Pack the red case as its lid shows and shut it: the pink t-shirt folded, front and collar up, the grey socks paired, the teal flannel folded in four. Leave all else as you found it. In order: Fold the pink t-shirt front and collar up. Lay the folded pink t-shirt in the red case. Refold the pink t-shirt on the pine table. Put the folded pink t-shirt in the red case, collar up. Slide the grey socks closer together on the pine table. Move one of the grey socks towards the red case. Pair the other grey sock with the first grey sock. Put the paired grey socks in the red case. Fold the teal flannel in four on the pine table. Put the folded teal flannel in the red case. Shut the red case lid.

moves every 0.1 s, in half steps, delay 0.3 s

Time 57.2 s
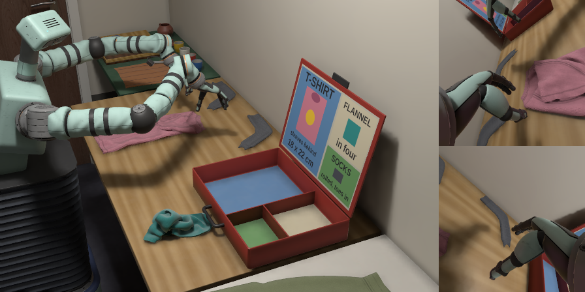C530 R486737721500600500598500522081t512489603i517588605m504589605e432709649 L455747778500600500416500554046t512490605i518432606m504431605e366712811

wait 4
R496498501500494500500t500509501i500496500m500495500 L498498499t500499500
R493500504500488500500t500515501i500490500m500489500 L498500499t501491499i500506499m500503499
R489504510500486500500t500515501i500490500m500487500 L501502498t500498500i500502500m500502500
R486508513500484500500t500513500i500492499m500488500 L501502496t500491499i500506499m500504500
R483512516500482500500t500512500i500492499m500488500 L501504496t500502500i500499500m500501500
R480514522500482500500t500506500i500489500m500489500 L503506497
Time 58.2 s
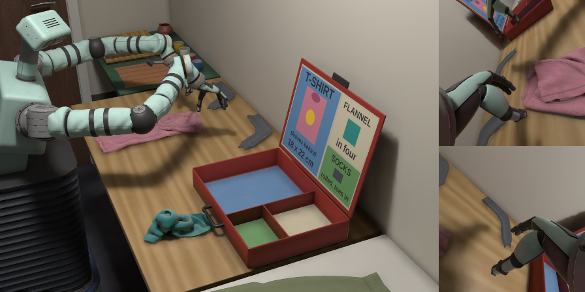C530 R486738722500600500596500527068t513500604i517579606m504582605e432710649 L455747778500600500416500554039t513486604i518435605m504433605e367712811

R477516525500480500500t500505500i500495500m500495500 L505508497
R477518525502478501500t500502500i500495500m500496500 L505510495
R475520526502478501500t501509499i500495500 L505510495
R474520528500476500500t500501500i500498500 L505512495
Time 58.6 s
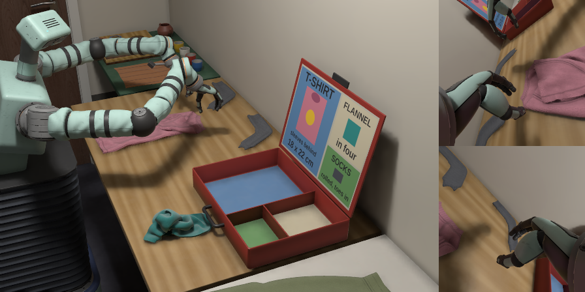C530 R482741727500600499591501540043t513512604i517568605m504567605e433713650 L457749778500600500416500554038t513486604i518435605m504435605e368713810

R474522528500476500500t500507499i500495499m500497499 L503514495
R474524528500476500500t500497500i500501500m499500500 L503514495
R474524528502476501500m500501500 L505514497
R476524527502474501500 L505514497
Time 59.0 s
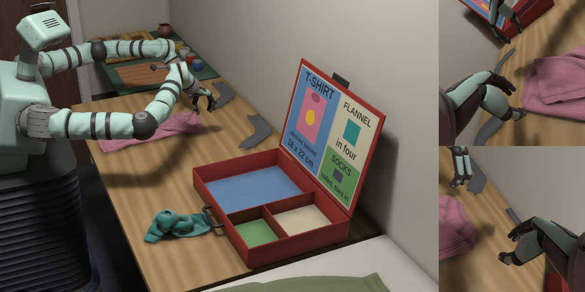C530 R477746733500600500583501556035t513517604i517564605m504565605e432717651 L458753777500600500416500554040t513487604i518435605m504434605e369715809

R477524525500474500500 L503514495
R480524522501476498500 L503514495
R483524518501476498500 L503514497
R484522514502476501500 L501514496
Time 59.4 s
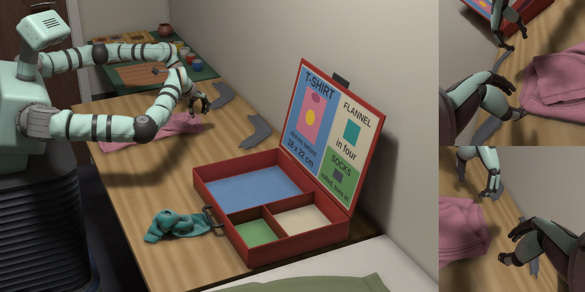C530 R472753739500600500570500571037t513515604i517565605m504565605e432722654 L460757776500600500416500554040t513487604i518435605m504434605e370717807

R487520509502476501500 L501514498
R492518506500478500500 L499512498
R495520503 L498514499
R496520499 L498516499
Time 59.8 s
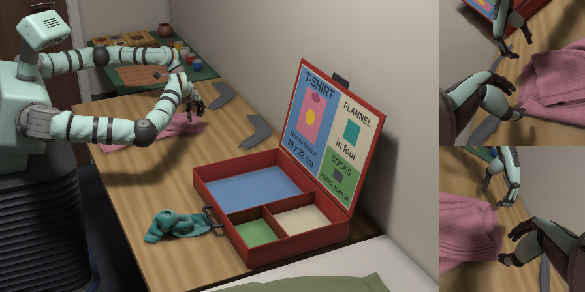C530 R469758743500600500556500583038t513515604i517565605m504565605e431726655 L461760775500600500416500554040t513487604i518435605m504434605e371720806

R498520499500500500500 L496516499
R498520499 L496518499
R497522497 L496520499
R497520497 L497520497
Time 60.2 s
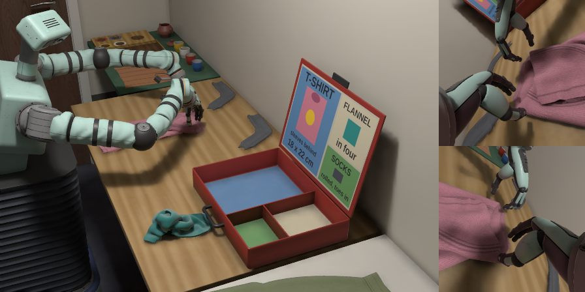C530 R469764744500600500549500587038t513515604i517565605m504565605e430729656 L461765775500600500416500554040t513487604i518435605m504434605e371722805

R498518499 L497516497
R498514499 L498514499
R498510499 L498510501
R498506499 L496504499
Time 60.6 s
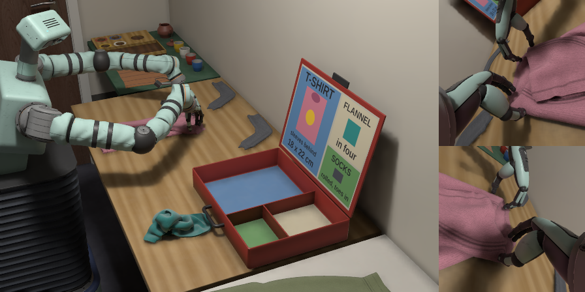C530 R469769744500600500549500587038t513515604i517565605m504565605e430732655 L461770775500600500416500554040t513487604i518435605m504434605e371725805

L496500499
hold
hold
Rt500499501 Lm500500501
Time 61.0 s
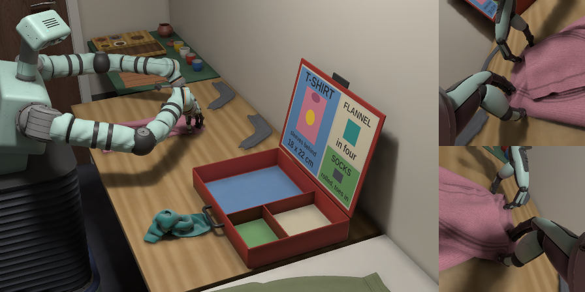C530 R468771744500600500549500587038t513514604i517565605m504565605e430733656 L461772775500600500416500554040t513487604i518434605m504434605e371726805

hold
Lm499500501
L498500499
Rt500505500i500496500m500496500 Lt500496500i500504500m500505500
R500502500i500495500 L501502498t500495500i500505500
R501504502t500506500i500495500m500496500 L503502497i500505500m500506500
R501504504i500495500m500496500 L503502497t500496500i500505500m500505500
R501504504t500506499i500495500m500496500 L503502497t500496500i500505500m500505500
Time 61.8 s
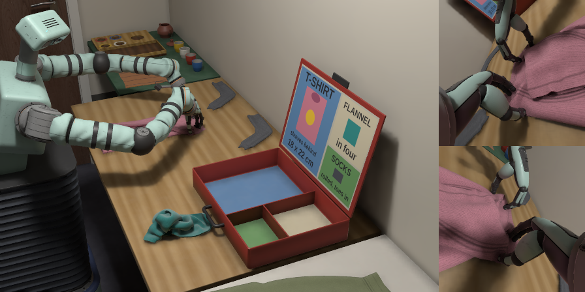C530 R468771744500600500549500587035t513515605i517563605m504563605e430733656 L461772775500600500416500554037t513485604i518436605m503437605e371726804

R503504505t500506499i500495500m500496500 L503502497t500496500i500505500m500505500
R503504505i500495500m500496501 L503502497t500496500i500505500m500505500
R501502504t500505500i500495500m500496500 L503502497t500496500i500505500m500505500
R501502504i500495500m500495500 L503502497t500495500i500505500m500505500
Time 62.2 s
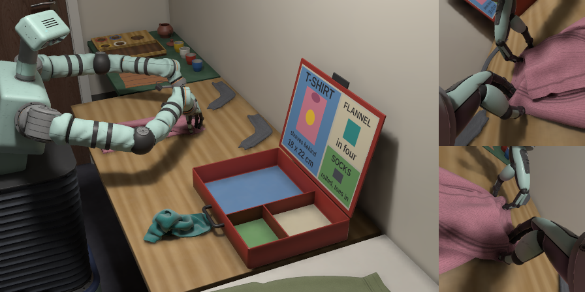C530 R469771745500600500549501587027t512518605i517557605m504558605e429733658 L462772774500600500416500554027t513482604i518442605m503443605e372726803

R503502505t501504500i500494500m500495500 L503502497t500495500i500505500m500505500
Rt501505500i500494500m500495500 L502502499t500495500i500505500m500505500
R501504502t501506500i500494500m500495500 L503502497t500495500i500505500m500505500
R503504505t500506500i500493500m500495500 L503502497t500494500i500505500m500505500
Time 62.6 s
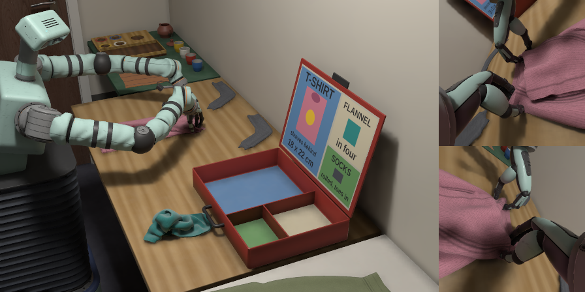C530 R469771746500600500549500587018t512521605i517551606m504553605e429733659 L463772774500600500416500554018t513479605i518448605m503449605e373726801

R503504505t500501500i500493499m500495500 L503502497t500494500i500506500m500505500
R501504504i500493498m500494500 L502504499t500493500i500506500m500506500
Rm500494499 Lt500492500i500506499m500506500
R500504500m500494499 Lt500493498m500503499
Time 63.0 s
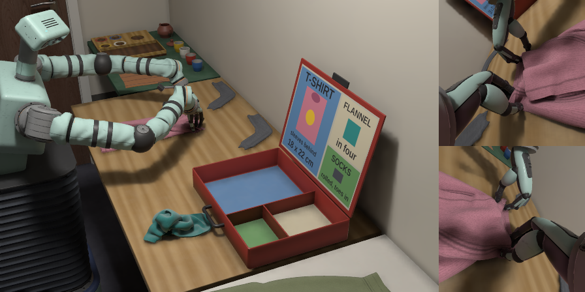C530 R470771747500600500549500587009t512524605i517544606m504547606e429732660 L464772773500600500416500554008t513475605i518454606m503455606e374726800

Rt501508498i500498499m500498499 Lt502476491i498515494m501508496
Rt503523493i499488495m500495497 Lt504463481i496523487m501513492
Rt505536484i497480488m501490493 Lt506457475i496527483m501516490
Rt506539479i497475484m501488492 Lm501515491
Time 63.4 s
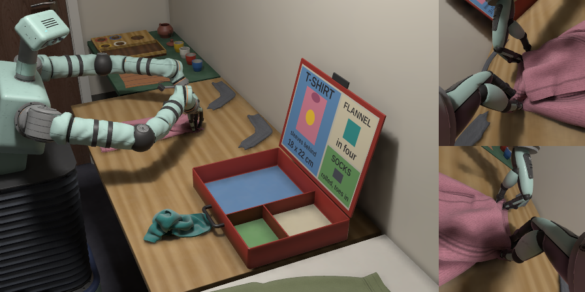C530 R470771747500600500549500587006t512522605i517539605m504541605e429732660 L465771773500600500416500554002t513473606i518458606m503458606e374725800

Rt506539478 Lt506458475
Rm502488493
Rt506539479i496475484m501487493
Rt506539478
Rt506540478m502486492
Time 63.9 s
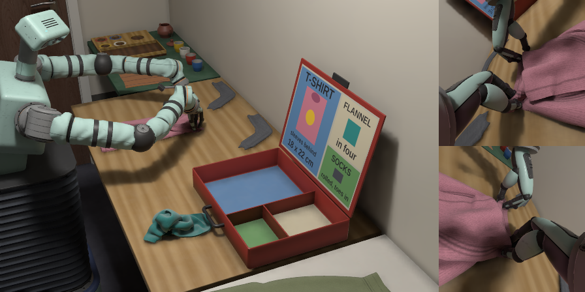C530 R470771747500600500549500587001t512526604i518539604m503541605e429733660 L465771773500600500416500554000t513471605i518459605m503459606e374725800

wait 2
R498500499501498498500m502486492 L498500499
R496494499 L494494498501500498500
R492486498503498497500 L492484498501500496500
R488478497503496495500m502485491 L488474499501500496500
R485470496502496494500 L483466495503500495500t506458475
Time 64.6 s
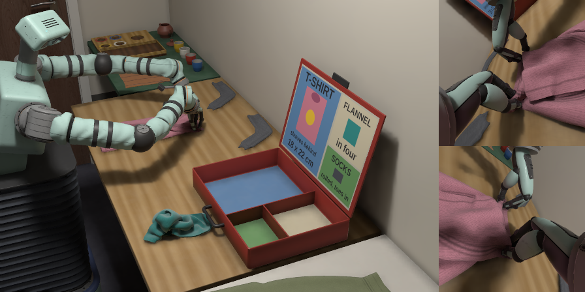C530 R470771748501600500549500587001t512526604i518539604m503540606e429733660 L464771773500600500416500554000t513471605i518459605m503459606e374725801

R485464496501496496500 L480462497503500495500
R483464495501496496500 L480462497501500496500
R483466494501496496500 L480464497501500496500
R483468494503496497500 L479464494501500496500
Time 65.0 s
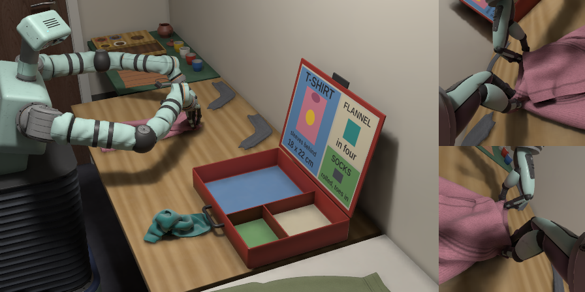C530 R468765747504600501546497589001t512526604i518539604m503540606e430731657 L462765773504600502416502554000t513471605i518459605m503459606e371722806

R483470494503496497500 L479464494501500496500e488480515
R480470491502494494500 L475466493502500494500
R476468490502494492500 L471466491502500492500
R471466486502494492500t506541477 L466464489504500493500
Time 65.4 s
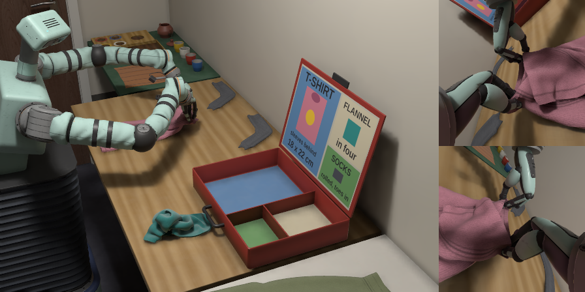C530 R465759746508600503543494590001t512526604i518539604m503540606e431728654 L458757772508600503416505554000t513471605i518459605m503459606e367718810

R465466485502492492500 L460462488504500493500
R461464484502492492500 L456462487502500492500
R461464484502494492500 L454462486502500494500
R461466484502494492500 L455464484503500495500
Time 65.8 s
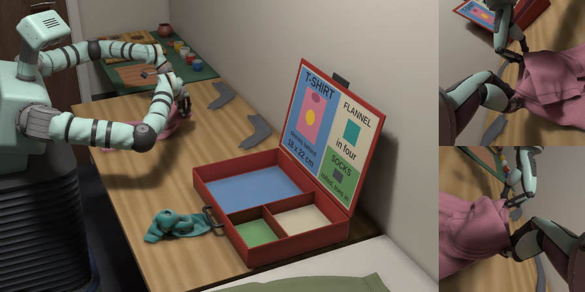C530 R459752744514599506538489592001t513526604i518539604m503540606e431726648 L451750770514599506416508554000t513471605i518459605m503459606e362714816

R463468484502492494500 L456466485504500493500
R467472485502494494500 L460470488502500494500
R470476488502494494500 L466474489501502496500
R478482490502494494500 L475480492503502497500
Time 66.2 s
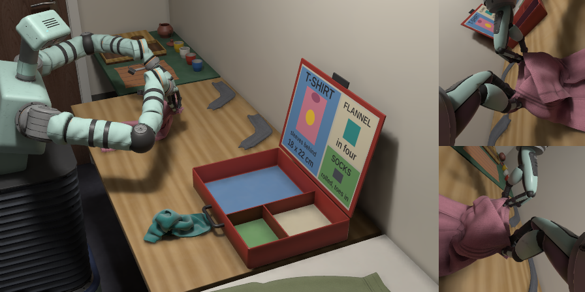C530 R451744740520598508532486594001t513526604i518539604m503540606e431723643 L442742767520598509416512554000t513471605i518459605m503459606e356709821

R485488494501496496500 L485486494503500497500
L493494496
R499496498
L498498499
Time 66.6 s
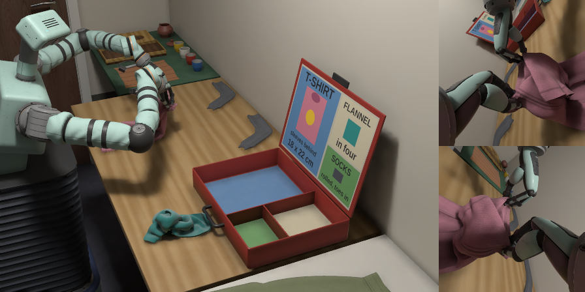C530 R446741738524597510528483594001t513526604i518539605m503540606e431722641 L436738765523597510417514554000t513471605i518459605m503459606e353707822

R498496499
hold
hold
hold
R498496501
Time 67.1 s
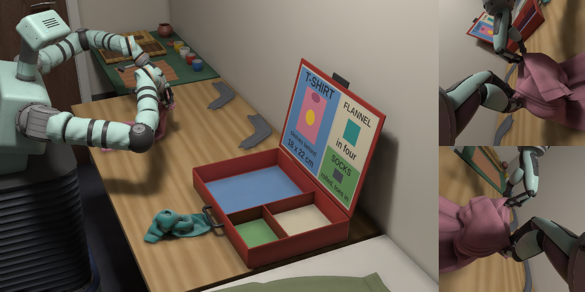C530 R446741738524597510528483594001t513527604i518539605m503540606e431721641 L436738765523597510417514554000t513471605i518459605m503459606e353707822

hold
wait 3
R493496496502500494500 L490494497502500494500
R485492494503498490500 L483492495503500488500
R473488491504498486500 L471490491505500487500
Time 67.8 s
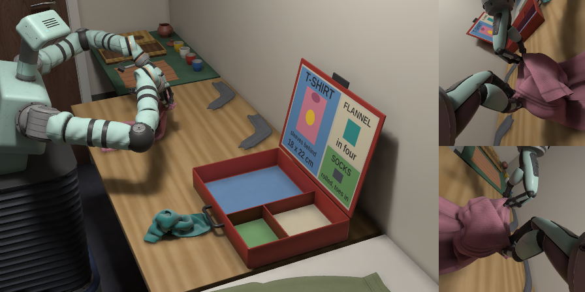C530 R446740739524597510528483594001t513527604i518539605m503540606e431721641 L436738765523597510417514554000t513471605i518459605m503459606e353707822

R466484489506498485500 L464488487506500485500
R462482488506498483500 L458486485506500483500
R460482488506498483500 L456486485506500483500
R462484488506498483500 L458486487508500484500
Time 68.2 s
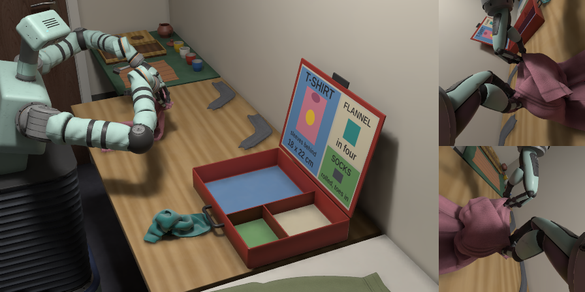C530 R441738737533594514525478594001t513527604i518539605m503541606e431721638 L431737763533593514419520555000t513471605i518459605m503459606e349707825

R466486489505498483500 L462488486508500486500
R473488491504498486500 L471490491505500487500
R481490493504498491500 L481492493505500489500
R489494495503500495500 L491496496
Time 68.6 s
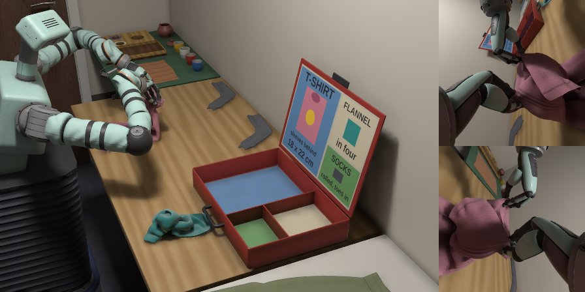C530 R434735735545587518520470593001t513527604i518540605m503541606e431722637 L423734760544588519422527556000t513471605i518459605m503459606e344707827

R496498499501500498500
R498498499
L498496499
hold
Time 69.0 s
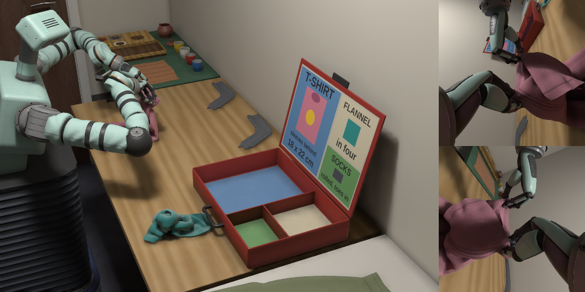C530 R431734734549585520518467593001t513527604i518540605m503541606e430722636 L421733760549585521423530557000t513471605i518459605m503459606e344707827

R498496499
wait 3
R500498500 L500498500 B499500500
R504498501 L504498501 B498500500
R506496502 L504496501 B496500500
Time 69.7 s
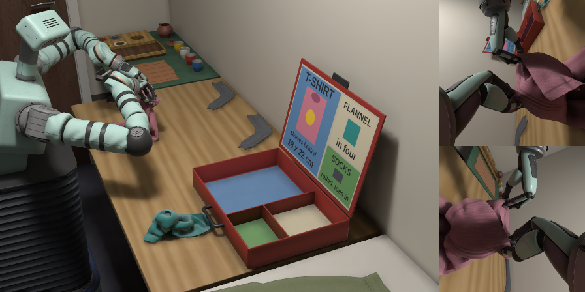C530 R431734734549585520518467593001t513527604i518540605m503541606e430722636 L421733760548585521423530557000t513471605i518459605m503459606e344707827

R508496502 L506496502 B495500500
R508496502 L508496502 B494500500
R511496505 L511496505 B492500500
R515496506 L515496506 B491500500
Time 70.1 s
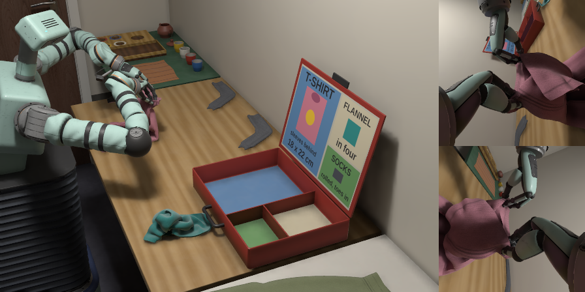C530 R432734734549585520518467593001t513527604i518540605m503541606e429722636 L421733760548585521423530557000t513471605i518458605m503459606e343707827

R515496506 L515496506 B490500500
R517498506 L519498507 B489500500
R519498507 L519496507 B489500500
R523496508 L520496509 B488500500
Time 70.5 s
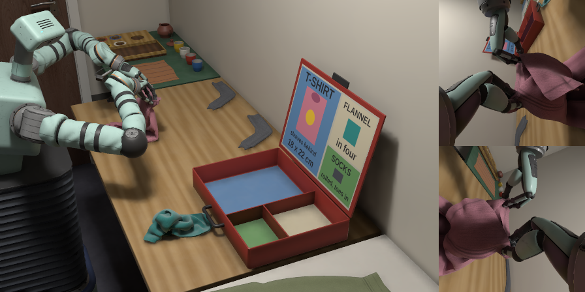C530 R432734734549585520518468593001t513527604i518540605m503541606e426723635 L421733760548585521423530557000t513471605i518458605m503459606e340708825

R522496510 L524498510 B486500500
R522496510 L524496510 B486500500
R524496510501500498500 L522494510 B485500500
R528496511 L526498511e510500494 B485500500
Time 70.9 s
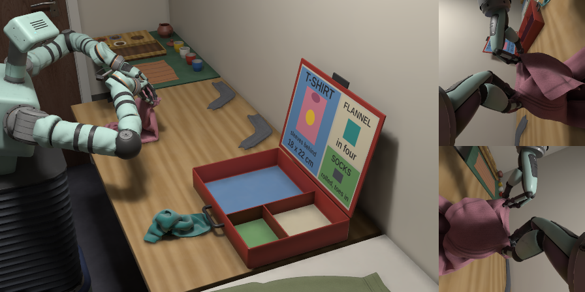C530 R432735734548585520518468593001t513527604i518540605m503541606e421723634 L421734760548585521423530557000t513471605i518458605m503459606e336709822

R527496509 L526498511 B484500500
R529496509 L528496511 B484500499
R526498511 L529496509 B484500499
R528496511 L530496512 B483500500
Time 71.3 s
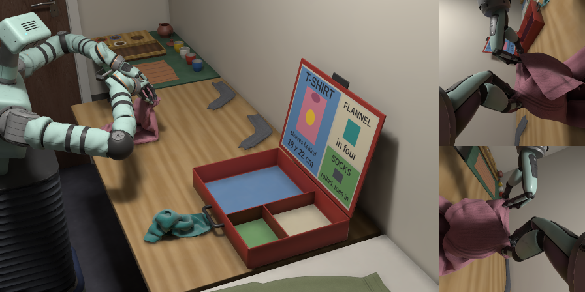C530 R432734734549585520518468593001t513527604i518540605m503541606e415723633 L421733760548585521423530557000t513471605i518458605m503459606e332708818

R528496511 L528496511 B483500500
R528496511 L526494511 B484500500
R528498511 L528496511 B484500500
R528498511 L528498511 B484500500
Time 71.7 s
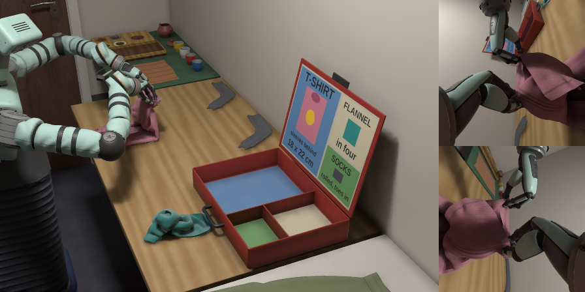C530 R432734734549585520518468593001t513527604i518540605m503541606e408723633 L421733760548585521423530557000t513471605i518458605m503459606e328709814

R527496509 L526498511 B484500500
R524496510 L526496511 B484500500
R524496510 L524496510 B485500500
R524496510 L522496510 B486500500
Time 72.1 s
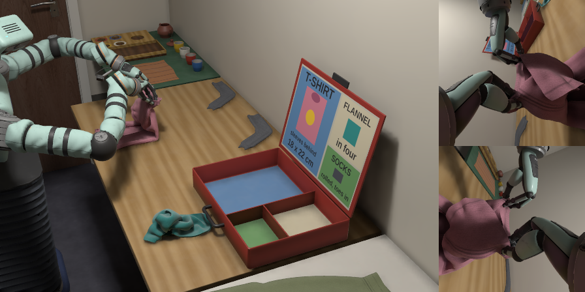C530 R432735734549585520518468593001t513527604i518540605m503541606e402723633 L421733760548585521423530557000t513471605i518458605m503459606e325710809

R523496508 L522496510 B487500500
R521498507 L523498508 B487500500
R519496507 L519496507 B488500500
R517494506 L515494506 B490500500
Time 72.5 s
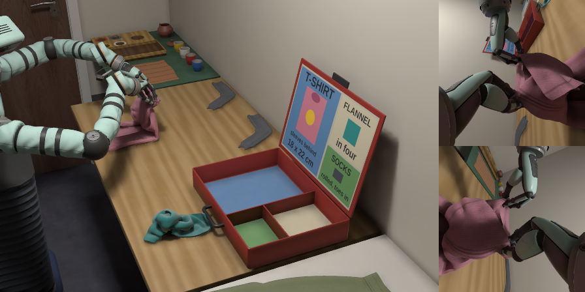C530 R432734734549585520518468593001t513527604i518540605m503541606e396723633 L421733760548585521423530557000t513471605i518458605m503459606e322710805

R515496506 L515496506 B491500500
R515500506 L515498506 B491500500
R511498505 L511498505 B492500500
R508494502 L508496502 B494500500
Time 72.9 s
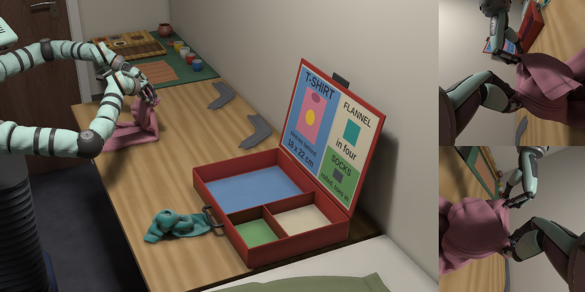C530 R432734734549585520518468593001t513527604i518540605m503541606e392722634 L421733760548585521423530557000t513471605i518458605m503459606e319710801

R506496502 L508496502 B495500500
R506498502 L506498502 B496500500
R504496501 L502496501 B497500500
hold
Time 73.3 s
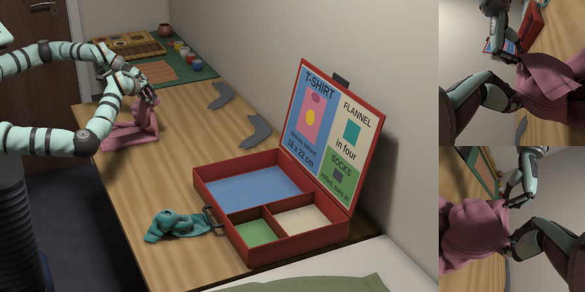C530 R432734734549585520518468593001t513527604i518540605m503541606e389722635 L421733760548585521423530557000t513471605i518458605m503459606e318710799

L498496499
hold
hold
hold
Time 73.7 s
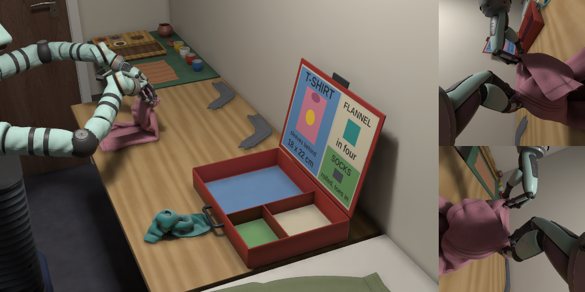C530 R432734734549585520518467593001t513527604i518540605m503541606e388722635 L421733760548585521423530557000t513471605i518458605m503459606e318710798

hold
hold
hold
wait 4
R493500496501498496500 L493502496503502497500
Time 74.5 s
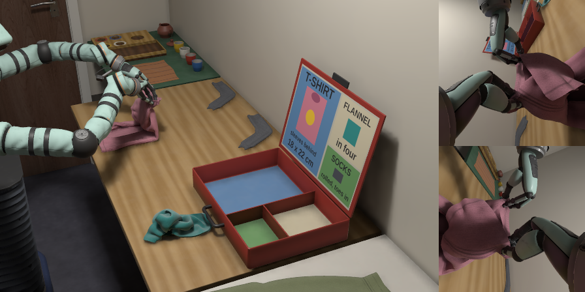C530 R432734734549585520518467593001t513527604i518540605m503541606e388722635 L421733760548585521423530557000t513471605i518458605m503459606e318710798

R487506495503498490500 L487506495504502493500
R480512491501496488500 L479512493507502489500
R472518489502496486500 L472518489507504487500
R466524487504496486500 L466526487507504487500
R463526484504496485500 L464528487510504486500
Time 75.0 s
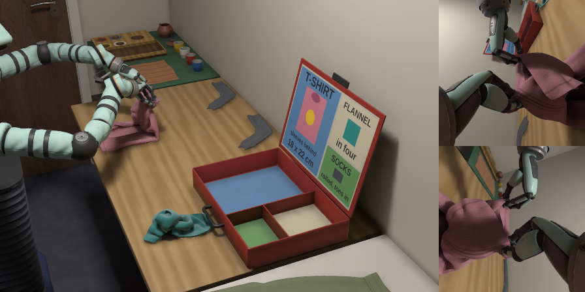C530 R430736733554582522515466593001t513527604i518540605m503541606e388725632 L419735759553582523426532559000t513471605i518458605m503459606e316713800

R461528482502494484500 L463530484510504486500
R461530482502494484500 L461532484510504486500
R463528484502496484500 L463528484510504486500
R464526487502496484500 L465528485509504488500
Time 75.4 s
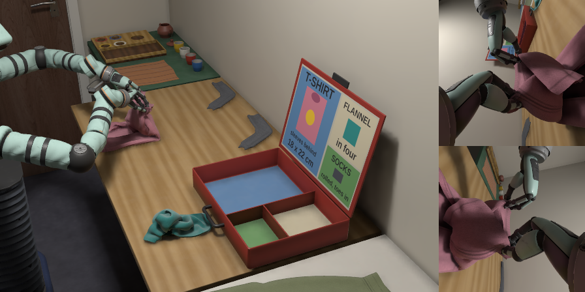C530 R423742730562574526507462592001t513527604i518540605m503541606e386733626 L412742756562574526431535563000t513471605i518458605m503459606e310721804

R464524487502496486500 L465526485507504487500
R467524485501496488500 L466526487507504489500
R465526485501498488500 L466526487508504492500
R463526484501498488500 L465526485508502492500
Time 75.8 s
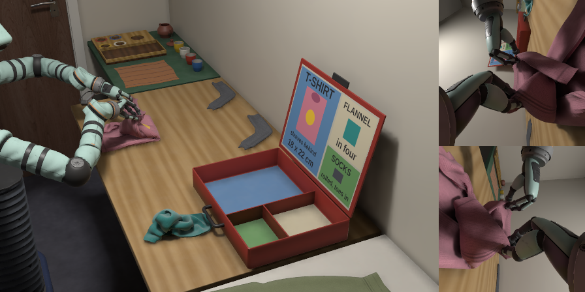C530 R415748727570566529499460592001t513527604i518540605m503541606e382741621 L404748753570566529437537568000t513471605i518458605m503459606e304730805

R463526484501496488500 L463528484509502490500
R465528485500496485500 L463528484509504490500
R465526485499498487500 L465526485509504490500
R466522487501498488500 L467524485508502492500e478528496
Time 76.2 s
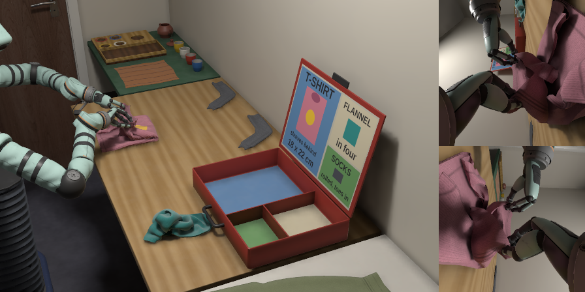C530 R407754724575559531493460591000t513527604i518540605m503541606e378750616 L397754750575559532441537571000t513471605i518458605m503459606e299739805

R472520489501498488500 L470520488508502492500e482524497
R476516490501498490500 L476516490506502491500e482524497
R481512493500498492500 L484512492506502493500e486520496
R489506495500498492500 L489506495505502495500
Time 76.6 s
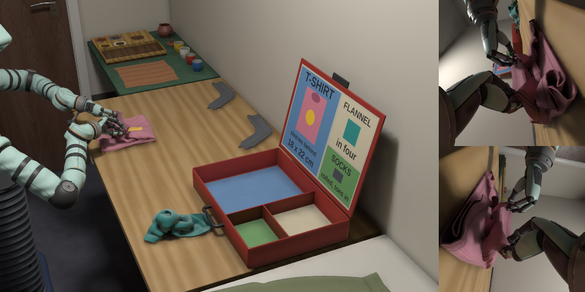C530 R401760721579551533488461591000t513528604i518540605m503541606e372757613 L390760747579551534445536575000t513471605i518458605m503459606e293745805

R495502497i495473483 L492502498
hold
hold
R494496498500498494500 L496496499503502495500
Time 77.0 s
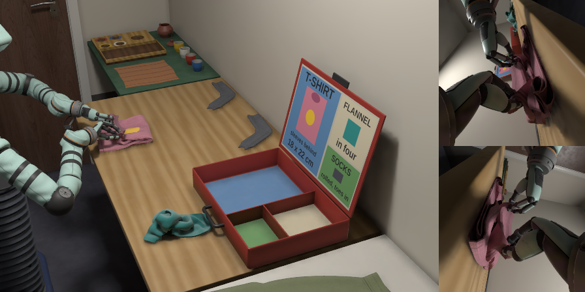C530 R398762720582547534485461591000t513528604i518541605m503541606e370759611 L387762746581547534447536577000t513471605i518458605m503459606e291749804

R491494496499498487500 L493496496508502492500
R487494493500496485500 L487494495511502488500
R484494492498496483500 L483494494512502487500
R483496494497496481500e496500493 L486494492512502487500
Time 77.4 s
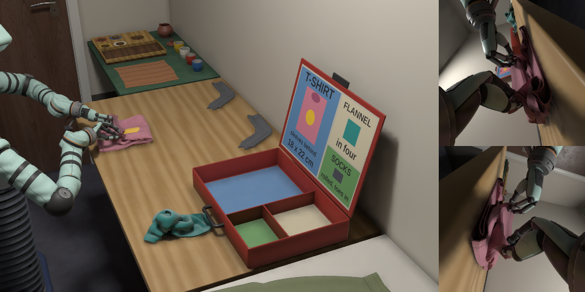C530 R398762720583543534482463591000t513528604i518540605m503541606e369760611 L387762746583544535449535578000t513471605i518458605m503459606e290749804

R485496494499496481500e496502493 L487496495512502487500
R487498495503498480500e487512493 L489498495510502484500
R489500495505500481500 L491502496508502484500
R491502496507500481500 L491502496507500481500
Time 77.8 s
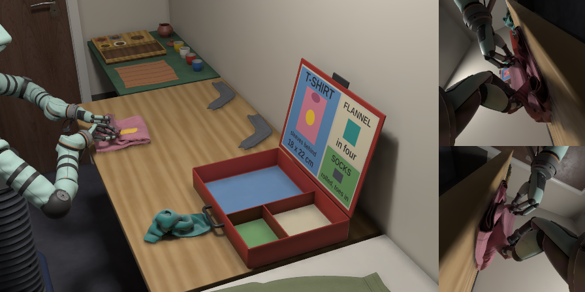C530 R394761719587532536474467591000t514528604i518540605m503541606e368760609 L384761745587532537454533582000t513470605i518458606m503459606e287753803

R491504496509500482500 L490504497507500479500
R491502496509500482500 L491504496509500482500
R493502496507500481500 L493502496508500484500
R494502498506500483500 L496500499506500485500
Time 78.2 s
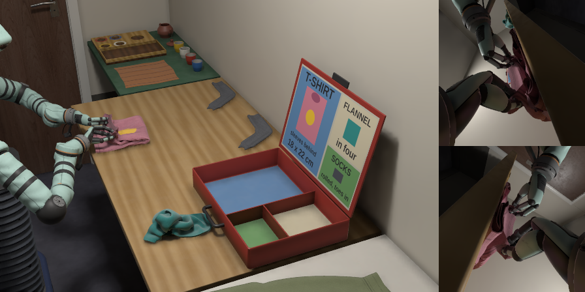C530 R393762718591517538470466589000t514528604i518540605m503541606e363766607 L383762744591517538459534585000t513470605i518458606m503459606e282759800

R496500499505500487500 L496500499504500486500
hold
R499498498
hold
